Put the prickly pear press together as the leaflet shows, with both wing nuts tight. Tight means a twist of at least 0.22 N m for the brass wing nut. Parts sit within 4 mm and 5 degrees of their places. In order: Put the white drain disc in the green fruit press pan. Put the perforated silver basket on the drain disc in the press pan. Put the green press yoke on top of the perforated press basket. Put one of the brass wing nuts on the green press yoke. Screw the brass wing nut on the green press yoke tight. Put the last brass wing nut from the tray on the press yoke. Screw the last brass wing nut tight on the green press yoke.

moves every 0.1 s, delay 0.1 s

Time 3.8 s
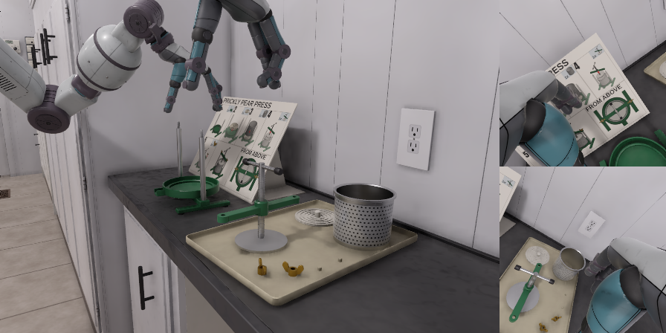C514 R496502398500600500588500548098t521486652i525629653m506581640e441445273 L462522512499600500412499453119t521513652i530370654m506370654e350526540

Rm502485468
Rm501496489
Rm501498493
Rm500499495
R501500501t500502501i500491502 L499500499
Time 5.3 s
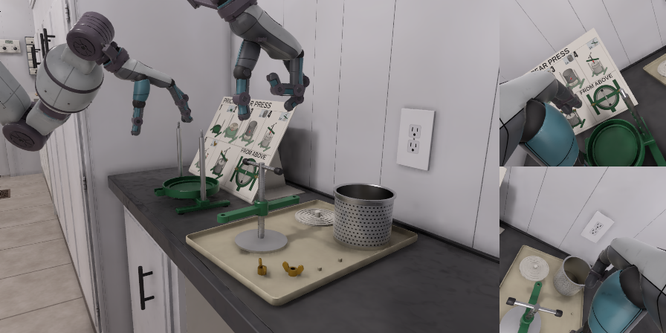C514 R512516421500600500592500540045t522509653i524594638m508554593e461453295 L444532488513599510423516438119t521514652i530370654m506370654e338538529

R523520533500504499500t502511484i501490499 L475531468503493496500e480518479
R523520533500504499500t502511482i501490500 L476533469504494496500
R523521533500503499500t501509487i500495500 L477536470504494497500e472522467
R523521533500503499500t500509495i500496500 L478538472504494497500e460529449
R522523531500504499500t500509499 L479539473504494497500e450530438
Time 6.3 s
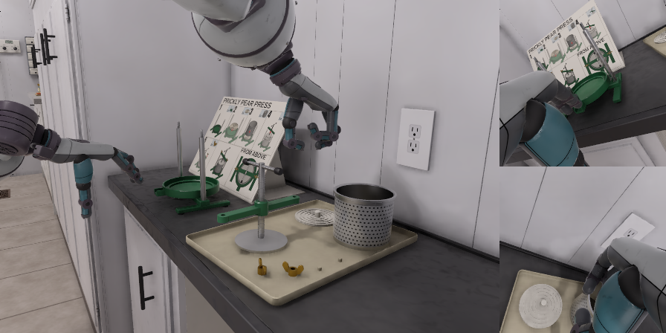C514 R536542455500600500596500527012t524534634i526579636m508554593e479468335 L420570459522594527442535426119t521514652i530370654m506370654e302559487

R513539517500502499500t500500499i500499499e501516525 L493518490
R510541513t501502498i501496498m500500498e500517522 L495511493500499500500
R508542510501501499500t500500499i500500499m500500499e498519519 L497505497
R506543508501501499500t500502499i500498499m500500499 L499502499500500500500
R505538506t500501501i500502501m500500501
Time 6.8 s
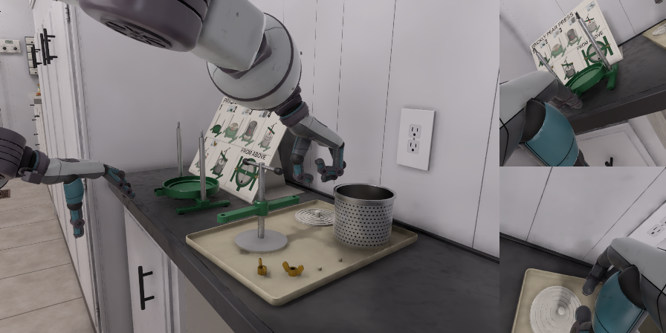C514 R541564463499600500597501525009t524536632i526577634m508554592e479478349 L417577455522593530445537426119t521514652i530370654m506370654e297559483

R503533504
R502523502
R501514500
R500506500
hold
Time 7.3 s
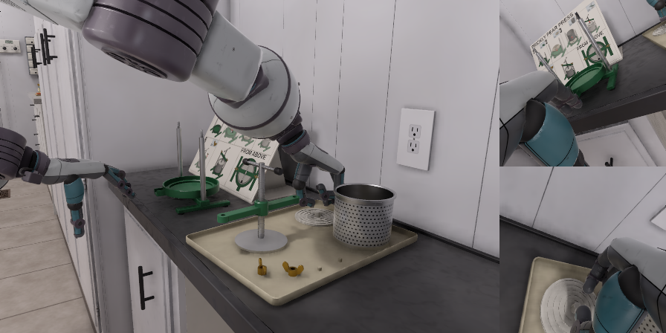C514 R543577465500600500597500524009t525537633i527579635m508554593e477485355 L418577455522593530444537426119t521514652i530370654m506370654e297559483

R500500500500501500500
hold
R500500500500500500500
hold
R500502500
R499505500
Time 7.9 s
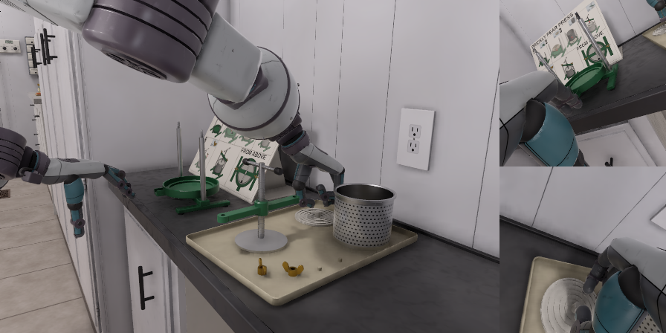C514 R543577465500600500597500524009t525537633i527579635m508554593e477486355 L418577455522593530444537426119t521514652i530370654m506370654e297559483

R499510499
R500512499
R500511499
R500507500
hold
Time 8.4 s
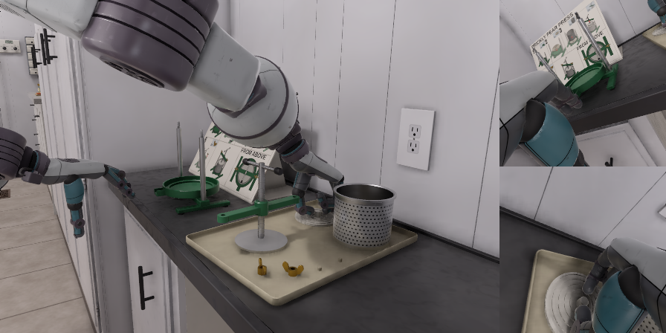C514 R543582464500600500597500524009t525537633i527579635m508554593e477488356 L418577455522593530444537426119t521514652i530370654m506370654e297559483

R500501500
Rt500502500i500498500
Rt500505500i500495500
hold
Ri500495500
Rt500503500i501495500
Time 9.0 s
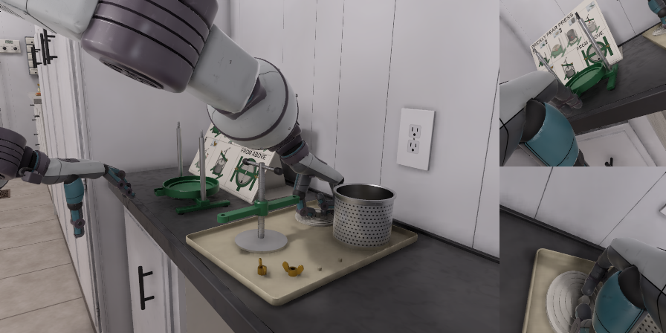C514 R543583464500600500597500524003t525541633i527575635m508554593e476488357 L418577455522593530444537426119t521514652i530370654m506370654e297559483

Rt500498500i500499500
Rt500501499i500499499m500500499
Rt500503497i500497497m500499496
Rt500505497
Rt500506498i501495498m500500496
R500499500m500500496
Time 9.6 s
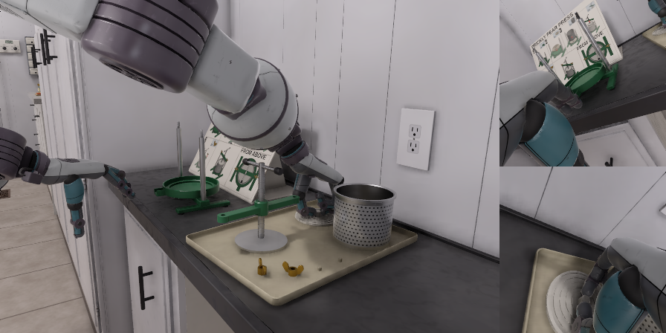C514 R543583464500600500597500524000t524542632i527572634m509553589e476488357 L418577455522593530444537426119t521514652i530370654m506370654e297559483

R500497500t501504499m500500496
R500495500m500500496
R500493500m500500496
R499488500
R497480501m500500496
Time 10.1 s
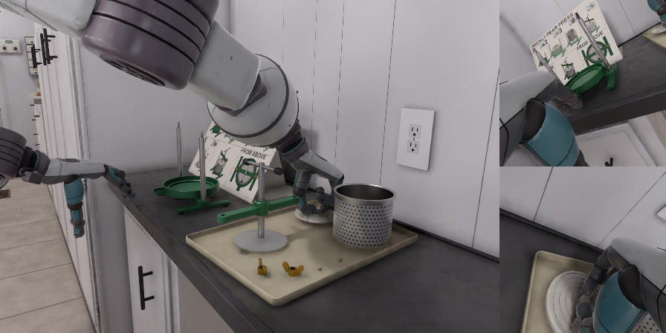C514 R543581464500600500597500524000t525543633i527572635m509554583e477487356 L418577455522593530444537426119t521514652i530370654m506370654e297559483

R492470504
R487463507
R481457509m500502499
R476455511
R473453513
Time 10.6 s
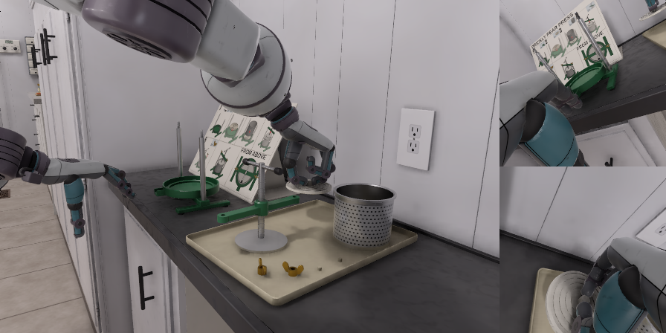C514 R536562467501600501597499524001t525543633i527572635m509555579e479481352 L418577455522593530444537426119t521514652i530370654m506370654e297559483

R471454513
R470455514
R469457515
R466463516
R462470518
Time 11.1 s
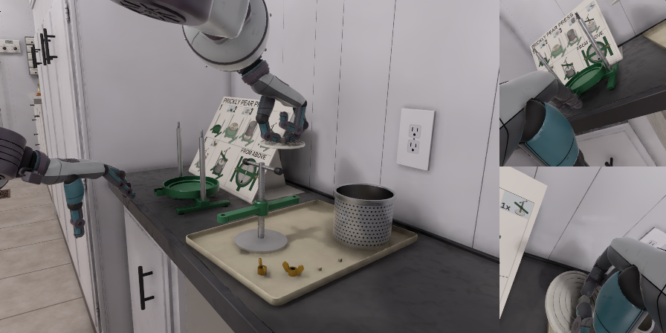C514 R519538475501600501597499524001t525543633i527572635m509556579e481472352 L418577455522593530444537426119t521514652i530370654m506370654e297559483

R456478521
R453483523
R451487523
R449490523
R449493523
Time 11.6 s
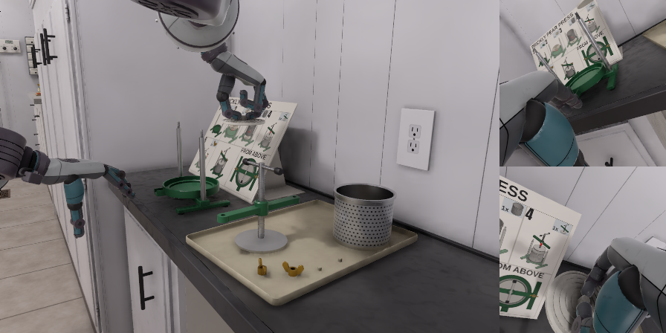C514 R495527485501600501597499524001t525543633i527572635m509556579e483469362 L418577455522593530444537426119t521514652i530370654m506370654e297559483

R450497524
R451502523
R454508521
R463519517
R473530513e496505522
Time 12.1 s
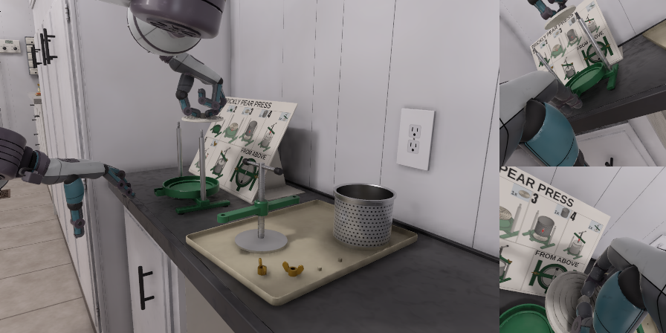C514 R469529497500600500597499524001t525543633i527572635m509556579e481473380 L417577455522593530444537426119t521514652i530370654m506370654e297559483

R484542507500499501500e497503514
R491548504
R495554502
R495553502
R497547501
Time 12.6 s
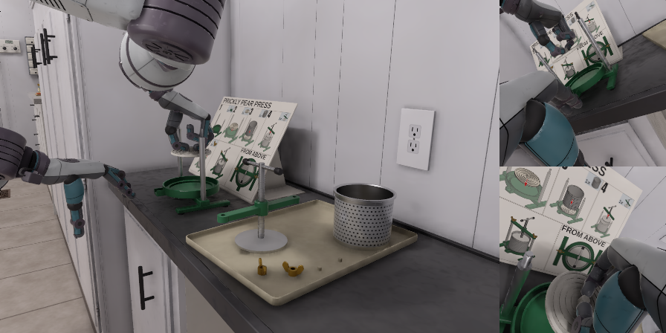C514 R461554500499600500597501524001t525543633i527572635m509556579e478480387 L418577455522593530444537426119t521514652i530370654m506370654e297559483

R498538500
R499527500
R499515500
R499507500
hold
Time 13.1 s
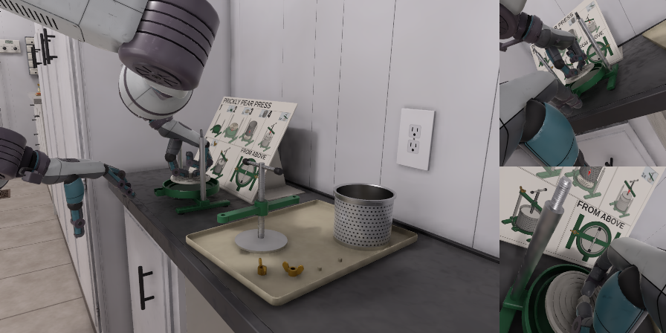C514 R460569501499600500597501524001t525543633i527572635m509556579e474489388 L418577455522593530444537426119t521514652i530370654m506370654e297559483

R500500500
hold
R500500500500500499500
R501501500
R501504500500500499500
R501507499500500498500
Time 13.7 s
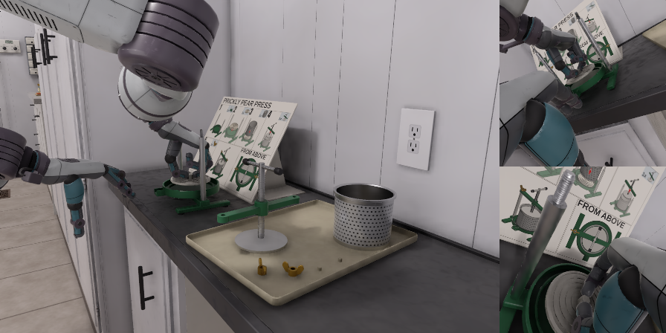C514 R461570501500600500597500524001t525543633i527572635m509556579e474489389 L418577455522593530444537426119t521514652i530370654m506370654e297559483

R500509499
R500509500501500499500
R500509500
R500507500
R500504500t501503499i501497499
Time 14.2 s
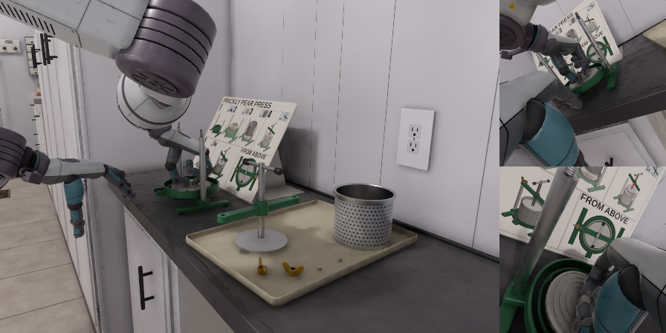C514 R461575500502600501597497524001t525543633i527572635m509556579e473491389 L418577455522593530444537426119t521514652i530370654m506370654e297559483

Rt500501500i500499500
Rt500499500i500501500
hold
Rt500499499i500501499
Rt500499500
Rt500496500i499503500
Rt500496500i499504500
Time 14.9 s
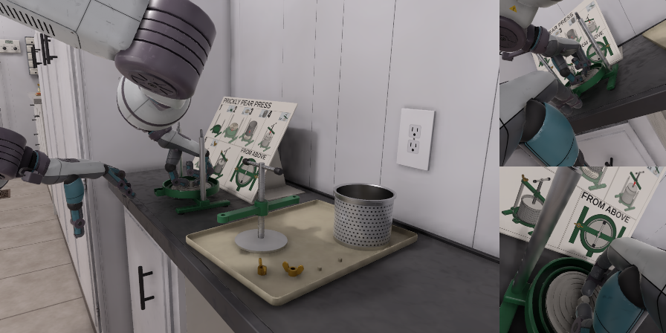C514 R461575501502600501597497524004t524541633i527574635m509556579e473492389 L418577455522593530444537426119t521514652i530370654m506370654e297559483

Rt500497500m500499502
Rt500499500i500503500m500499507
Rm500498509
Rm500499509
Rm500500507
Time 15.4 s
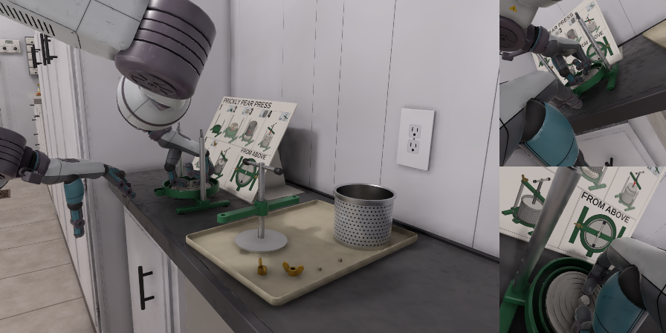C514 R461575501502600501597497524009t524537633i526579635m509554585e473492389 L418577455522593530444537426119t521514652i530370654m506370654e297559483

hold
hold
R500490500t500499500i500501500m500500501
R500481500
R500476500
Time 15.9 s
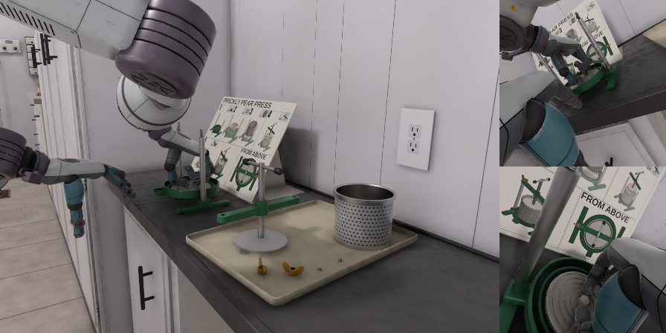C514 R461574500502600501597497524009t524537633i526580635m509554592e473491389 L418577455522593530444537426119t521514652i530370654m506370654e297559483

R499479500
R500487500
R500496500
hold
hold
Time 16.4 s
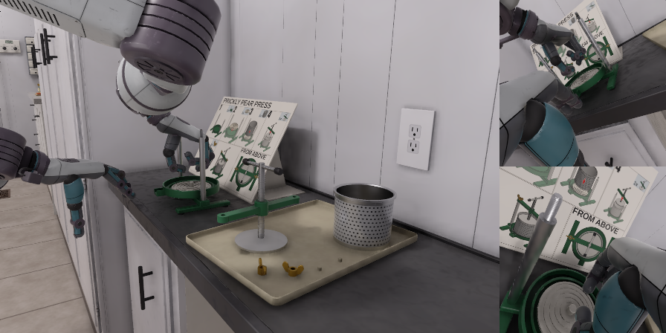C514 R461565500502600501597497524010t524536633i526580635m509554593e475487388 L417577455522593530444537426119t521514652i530370654m506370654e297559483

Rt500500501
Rt500496505i499505507m500500505
Rt500484516i499520518m499504525
Rt502465520i501538519m497529551
Rt499462514i503537510m497567553
Rt498470504i505527500m499563534
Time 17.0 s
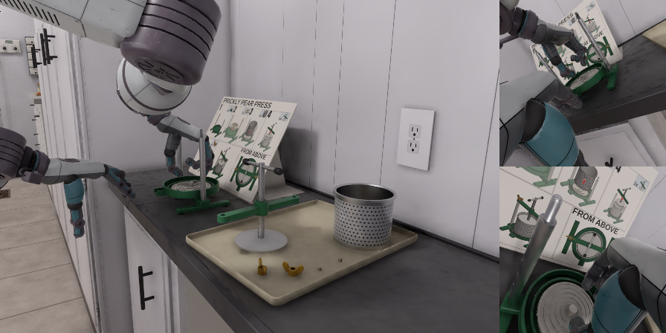C514 R461565500502600501597497524041t525519649i525603654m507559621e475487388 L418577455522593530444537426119t521514652i530370654m506370654e297559483

Rt497484499m500542510
Rt498492498m500520500
Rt499496499
hold
R500499500t499502501i500498501m500497500
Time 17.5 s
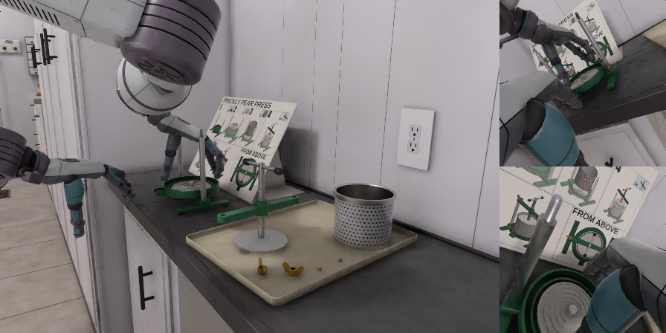C514 R461565500502600501597497524119t522487652i530630654m505629655e475487388 L418577455522593530444537426119t521514652i530370654m506370654e297559483

R501494499t500506501i500495501m500492500
R504486498t500509501i500492501m500489500
R508476496499501501500t500510500i500491500m500489500
R512467494t499510500i500490500m500490500
R516459491500501501500t499511500i500490500m500490500
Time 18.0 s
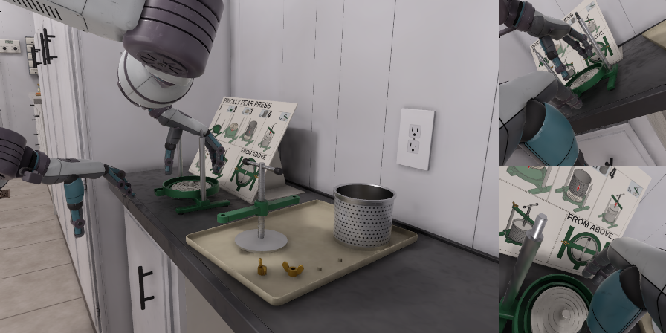C514 R462559500502600501597498524103t522496653i530621655m506618654e477483387 L418577455522593530444537426119t521514652i530370654m506370654e297559483

R520454489500502501500t500511500i500490500m500489500e510477482
R523454486499502502500t500511500i500489500m500489500e509477480
R525456485499501502500t500511500i500489500m500489500
R528459485499501502500t500511500i500489500m500489500
R531466483499502503500t500510500i500489500m500489500
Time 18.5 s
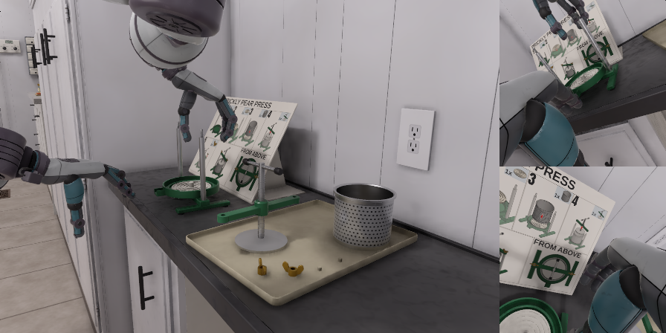C514 R474535493500600500598500522070t521513653i530604655m506602654e482470377 L418577455522593530444537426119t521514652i530370654m506370654e297559483

R536475480499503503500t500509500i500489500m500489500
R540484478499503503500t500509500i500489500m500495500
R543495476500503503500t500508500i500495500m500495500
R546503474500503503500t500502500i500496500
R546508473500503503500t500503500i500499500
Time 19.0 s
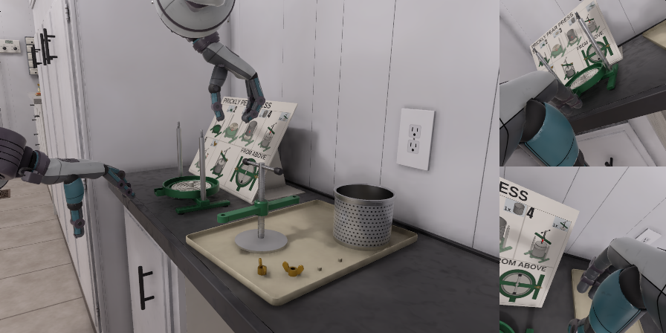C514 R494524482494600499598506517040t521527653i530587655m506589654e484462363 L417577455522593530444537426119t521514652i530370654m506370654e297559483

R546510474500503502500i500497500
R546512474500503502500t500501500i500499500
R545513474500503503500t500501500
R545513474500504503500i500501500
R545512474500504502500
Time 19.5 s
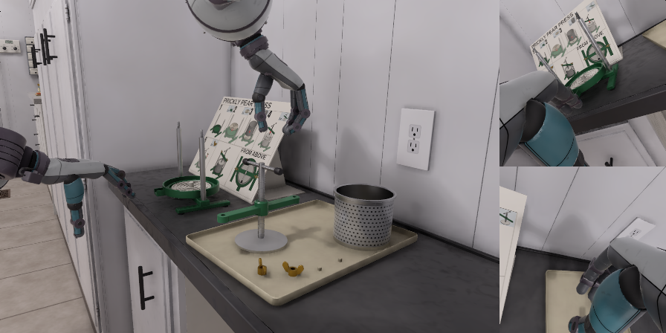C514 R519530468488599499599512511036t521529653i530585655m506586654e483462351 L417577455522593530444537426119t521514652i530370654m506370654e297559483

R546512474500503502500
R546512474500503502500
R545512474500503502500
R545513474500503502500
R545513474500503502500
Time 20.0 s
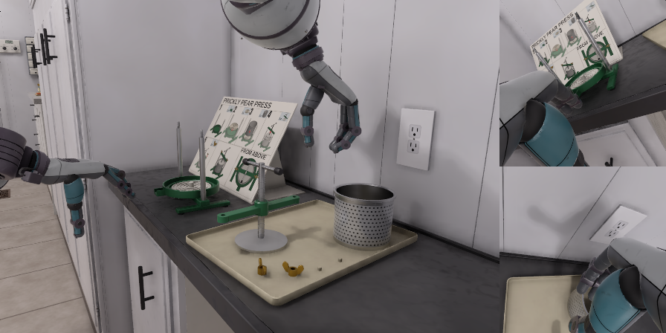C514 R544536454482598499598518505036t521530653i530586655m506586654e482464347 L418577455522593530444537426119t521514652i530370654m506370654e297559483

R544514475500503502500
R543515476500503502500
R541518477500503502500
R534519481500503501500
R525519487500502500500
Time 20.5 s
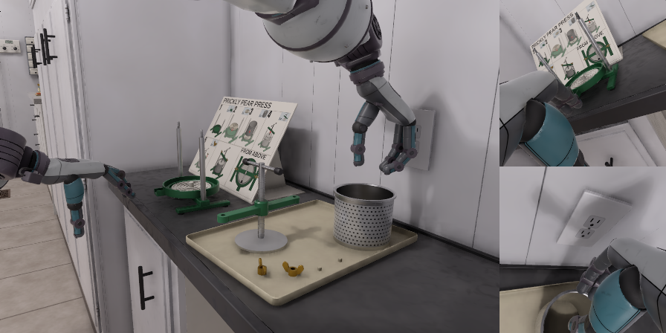C514 R568544440476597500597524500036t521530653i530586655m506586654e482466352 L418577455522593530444537426119t521514652i530370654m506370654e297559483

R515515492500501500500
R506511496
R502505499
hold
hold
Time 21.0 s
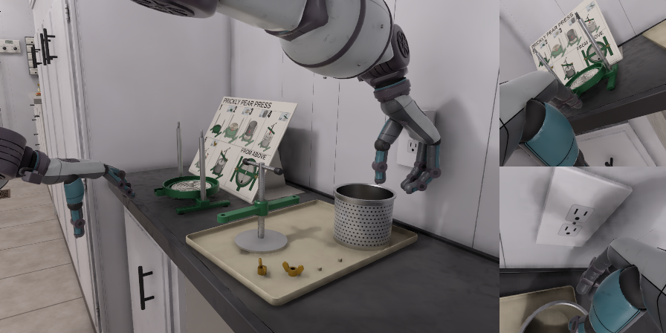C514 R576552436475597500597525498036t521530653i530586655m506586654e482470357 L418577455522593530444537426119t521514652i530370654m506370654e297559483

hold
R500502500t500502500i500497500m500498500
R500505500t500505500i500494500m500495500
R499511500t500505500m500495500
R499516500501500499500t500505500i500496500m500495500
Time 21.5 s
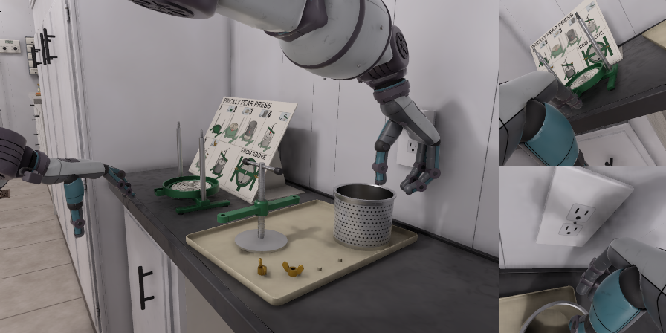C514 R576552436476597500597524498032t521532653i530583655m506584655e482470357 L418577455522593530444537426119t521514652i530370654m506370654e297559483

R500521500t500503499i500497499m500499499
R500523500t501510498i500492498m500497499
R500517501t500499500i500499500m500500501
R500509501t500504499i500497499m500498500
R500503499t499496501i500504501m500500501
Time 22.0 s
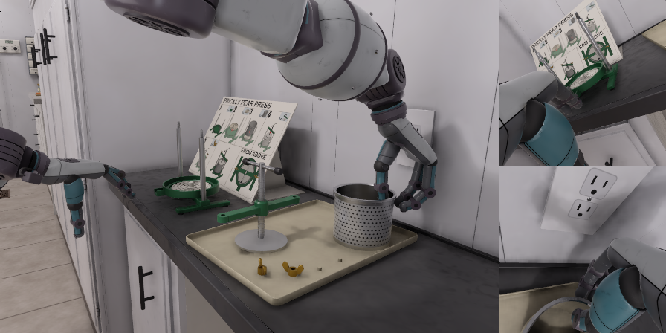C514 R575562436476597501597524498016t522540652i530575654m506579654e481475359 L418577455522593530444537426119t521514652i530370654m506370654e297559483

hold
hold
Rt500500501i500499500m500498499
Rt500505500i500495500m500494499
Rm500494500
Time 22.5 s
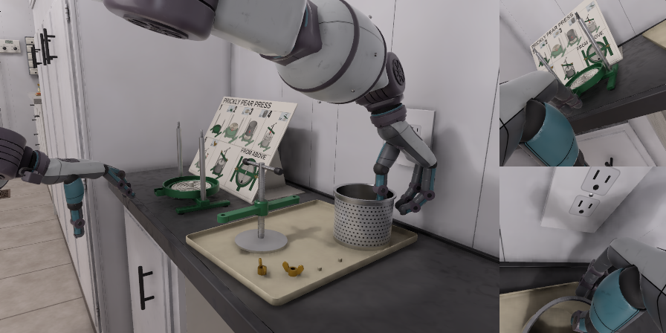C514 R575563436476597501597524498021t521537653i530578654m506578654e481475359 L418577455522593530444537426119t521514652i530370654m506370654e297559483

Rt500506500i500495500
Rt500504500i500495500m500495500
Rt500504500i500495500m500494500
Rt500505500i500495500
Ri500495500m500495500
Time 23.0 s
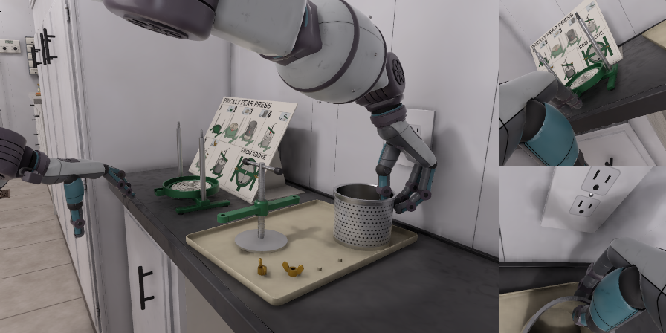C514 R575563436476597501597524498004t522545653i530570655m506569655e481475359 L418577455522593530444537426119t521514652i530370654m506370654e297559483

Rt500505500i500495500m500496500
Rt500505498i500497499m500498499
R500501500t502515494i500491496m501496497
Rt503525489i499485492m501492495
Rt503526489i499484493
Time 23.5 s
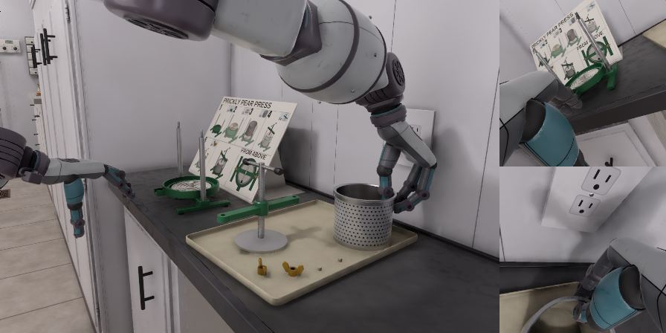C514 R575563436476597501597524498000t522548653i530566654m506566654e481475359 L418577455522593530444537426119t521514652i530370654m506370654e297559483

Ri499483493m500491496
R500498500
R500497500
R500495500t503526489m501492496
R500493500
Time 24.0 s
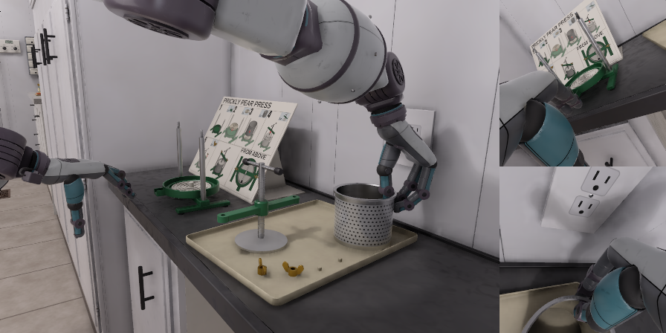C514 R576563436477597501597523498000t521549653i529566654m505565654e481475358 L418577455522593530444537426119t521514652i530370654m506370654e297559483

R499488501
R497482502
R493473505
R488467508500499501500
R481463513500498501500
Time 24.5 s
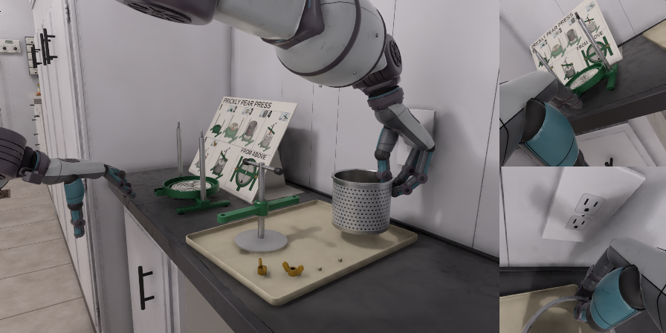C514 R574553438477597501597523498000t521549653i529566654m506565654e482471355 L418577455522593530444537426119t521514652i530370654m506370654e297559483

R475462518500498501500
R470463522500498501500
R466467525500497502500
R463472527500497502500
R462475528499497501500
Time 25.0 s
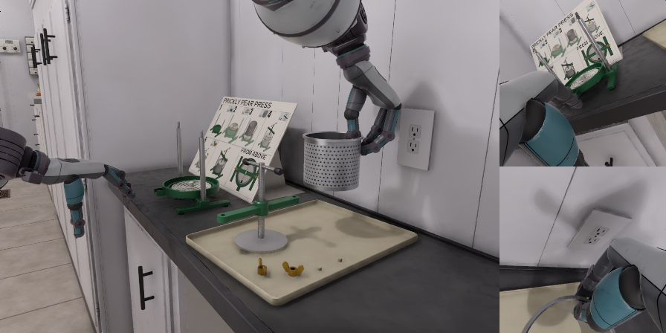C514 R558534449477597500597523503000t521549653i529566654m506565654e483463350 L418577455522593530444537426119t521514652i530370654m506370654e297559483

R461476528499497501500
R460477529500497502500
R459478529500497502500
R459477529500497502500
R460476530500497501500
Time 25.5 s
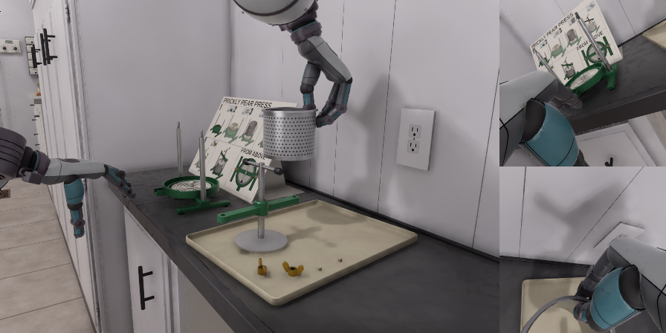C514 R536522463477597499597523508000t521549653i529566654m506565654e484459352 L418577455522593530444537426119t521514652i530370654m506370654e297559483

R460477530500497501500
R459477529500497501500
R459478529499496502500
R459481529499496502500
R459484530500497501500
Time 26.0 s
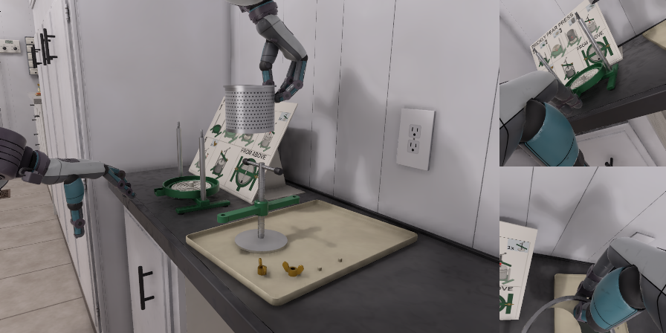C514 R514510479477597497596523514000t521549653i529566654m506565654e485455360 L418577455522593530444537426119t521514652i530370654m506370654e297559483

R458488531500497501500
R457493531500497501500
R457497531500497501500
R457501530499496501500
R461508527
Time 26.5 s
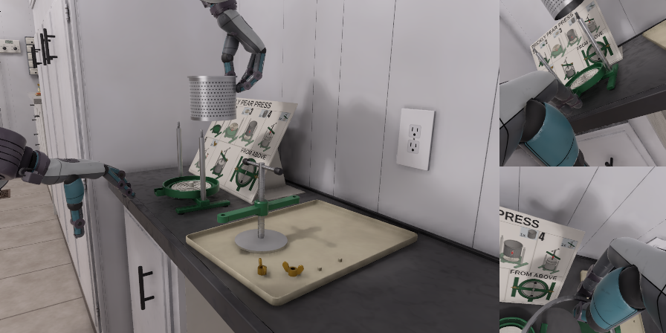C514 R490506495477597496595523519000t521549653i529566654m506565654e485453375 L418577455522593530444537426119t521514652i530370654m506370654e297559483

R467516523500497501500
R476528517
R484538512
R491546506500499501500
R495548503
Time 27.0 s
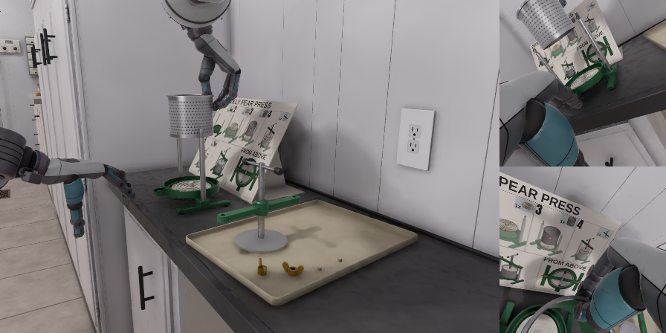C514 R476521505476597495594524523000t521549653i529566654m506565654e483460387 L417577455522593530444537426119t521514652i530370654m506370654e297559483

R498548501
R499545501
R499540500
R499533500
R500522500
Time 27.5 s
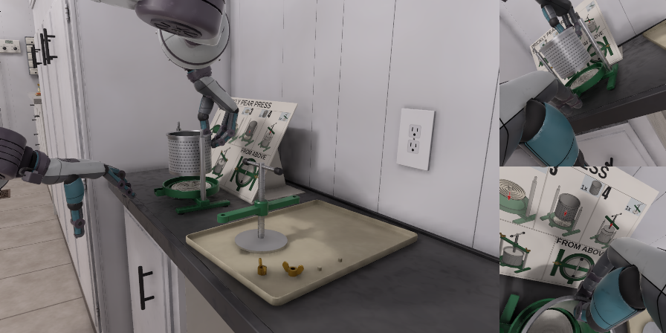C514 R475545506476597495594525523000t521549653i529566654m506565654e480472388 L418577455522593530444537426119t521514652i530370654m506370654e297559483

R500513499
R500505499
R500502499
hold
hold
